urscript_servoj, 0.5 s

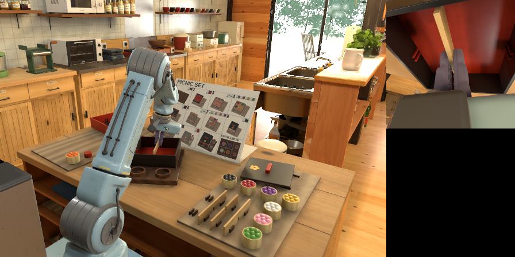R joints -5 33 23 94 -21 68 -23, 537 212 80, -10 14 -98, 50 -85 -17, 4. Torso joints 402. Base. Camera -305 -529 563, 77 53 -36, 57 -82 2
servoj([-0.0805, 0.5679, 0.4062, 1.6369, -0.3735, 1.1801, -0.4015])
rq_move(241)
set_torso([0.402])
set_base([0.000, 0.000, 0.0000])

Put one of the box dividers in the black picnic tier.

servoj([-0.1430, 0.5568, 0.3605, 1.6546, -0.4396, 1.1495, -0.3228])
rq_move(255)
